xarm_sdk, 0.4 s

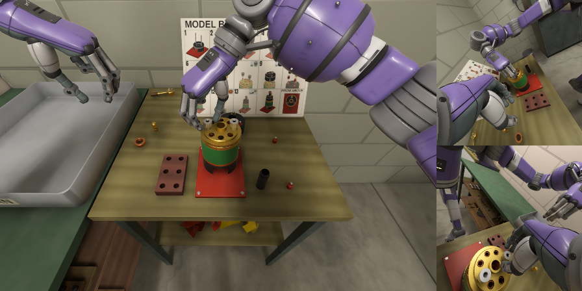R 488 24 159, 0 0 -100, -47 88 0, 27, tips 15 26 124, 23 68 125, 6 68 125, -10 40 66. L 472 224 233, 0 0 -100, -26 97 0, 26, tips 15 -27 124, 24 -68 126, 7 -67 125, -10 -40 66. Base. Head 0 48. Camera 186 0 411, 67 0 -74, 0 -100 0
right.set_servo_cartesian([488.2, 23.7, 159.4, -180.0, -0.2, -152.2])
right.set_gripper_position(238)
right.move_thumb(14.9, 25.8, 124.1)
right.move_index(23.5, 67.6, 125.0)
right.move_middle(6.0, 67.6, 125.1)
right.move_ring(-9.8, 40.2, 66.0)
left.set_servo_cartesian([472.1, 224.1, 232.7, -180.0, 0.1, -165.1])
left.set_gripper_position(229)
left.move_thumb(15.0, -26.6, 124.1)
left.move_index(24.0, -67.5, 125.8)
left.move_middle(6.7, -67.3, 124.8)
left.move_ring(-9.7, -40.4, 65.9)
base.move(0.0, 0.0, 0.0)
head.move(-0.1, 48.0)

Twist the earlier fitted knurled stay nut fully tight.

right.set_servo_cartesian([487.2, 22.5, 159.4, -179.9, -0.2, -152.5])
right.set_gripper_position(162)
right.move_thumb(14.9, 30.3, 124.1)
right.move_index(23.5, 63.6, 125.0)
right.move_middle(6.0, 62.7, 125.1)
right.move_ring(-9.8, 40.2, 66.1)
left.set_servo_cartesian([472.2, 224.2, 232.5, -180.0, 0.0, -165.1])
left.set_gripper_position(225)
left.move_thumb(15.1, -26.5, 124.1)
left.move_index(24.3, -66.7, 124.9)
left.move_middle(6.7, -67.4, 124.9)
left.move_ring(-9.8, -39.9, 65.3)
base.move(0.0, -0.1, 0.0)
